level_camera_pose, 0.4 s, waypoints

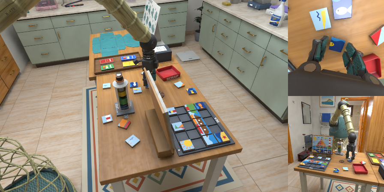R 0 608 877, 0 100 0, 33 0 95, 55. Base. Camera 653, -4 63 77, 100 6 0
R500652469500600500533500595055 B500500500

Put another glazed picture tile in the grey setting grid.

R500657470500600500532500595055
